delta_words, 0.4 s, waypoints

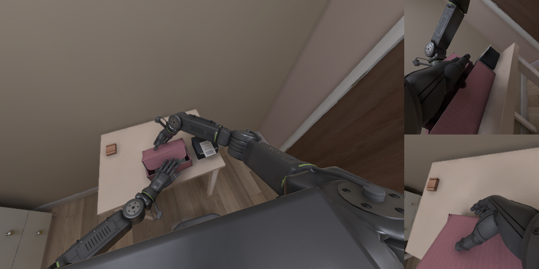R -233 586 353, -55 52 -66, -28 63 72, 74, tips 13 -4 105, 18 83 106, 3 83 105, -11 83 102, -23 84 88. L -145 633 215, 19 80 57, -49 58 -65, 25, tips 46 -87 62, 22 -120 81, 3 -129 86, -15 -121 82, -34 -107 66. Base. Head -15 54. Camera 1472, 0 81 59, 100 0 0

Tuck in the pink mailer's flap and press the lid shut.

R right 3 down 6 near 9 tipaway 12 tipleft 5 close 1t500501500i500500500m500500500r500499500l497501499 L right 4 down 14 near 23 tipnear 14 ccw 5 tipright 2 open 1t500500500i500500500m500500500r498503503l500499497 B500500500
